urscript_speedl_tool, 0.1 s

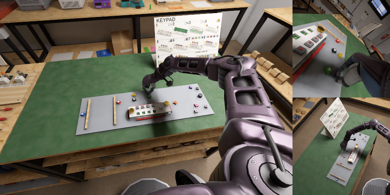R 9 534 467, -5 100 0, -100 -5 4, 4, tips 12 26 104, 13 48 105, 5 37 60, -9 34 53, -18 33 48. Base. Head -24 52. Camera 557, 0 78 62, 100 0 0

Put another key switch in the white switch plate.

speedl(in_tool([0.069, 0.019, -0.063, -0.05, -0.10, 0.59]), a=5)
rq_move(255)
set_thumb([0.000, 0.000, 0.000])
set_index([0.000, 0.000, 0.000])
set_middle([0.000, 0.001, -0.013])
set_ring([0.000, 0.000, -0.012])
set_little([0.005, 0.000, -0.015])
set_base([0.000, 0.000, 0.00])
set_head([0.00, 0.00])
